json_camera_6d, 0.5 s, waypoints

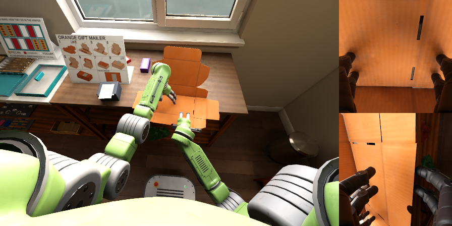R 81 52 767, 11 -18 98, -12 97 19, 64, tips 18 -40 147, 18 40 146, -18 40 146, -18 -40 147. L -36 -92 856, 2 42 91, -99 -14 9, 126, tips 19 74 146, 18 -74 147, -18 -74 147, -18 74 147. Base. Head 4 59. Camera 702, 0 -52 -86
{"right": {"position": [0.081, 0.052, 0.767], "rotation": [0.987, 0.139, -0.083, -0.121, 0.974, 0.192], "gripper": 0.064, "thumb": [0.018, -0.040, 0.147], "index": [0.018, 0.040, 0.146], "middle": [-0.018, 0.040, 0.146], "ring": [-0.018, -0.040, 0.147]}, "left": {"position": [-0.036, -0.092, 0.856], "rotation": [-0.166, 0.895, -0.413, -0.986, -0.142, 0.088], "gripper": 0.126, "thumb": [0.019, 0.074, 0.146], "index": [0.018, -0.074, 0.147], "middle": [-0.018, -0.074, 0.147], "ring": [-0.018, 0.074, 0.147]}, "base": [0.000, 0.000, 0.000], "head": [0.078, 1.028]}

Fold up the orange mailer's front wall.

{"right": {"position": [0.088, -0.007, 0.744], "rotation": [0.986, 0.140, -0.085, -0.139, 0.990, 0.020], "gripper": 0.054, "thumb": [0.018, -0.040, 0.147], "index": [0.018, 0.040, 0.147], "middle": [-0.018, 0.040, 0.146], "ring": [-0.018, -0.040, 0.147]}, "left": {"position": [-0.036, -0.085, 0.865], "rotation": [-0.164, 0.894, -0.417, -0.986, -0.141, 0.085], "gripper": 0.126, "thumb": [0.018, 0.074, 0.147], "index": [0.018, -0.074, 0.147], "middle": [-0.018, -0.074, 0.147], "ring": [-0.018, 0.074, 0.147]}, "base": [0.000, 0.000, 0.000], "head": [0.078, 1.026]}
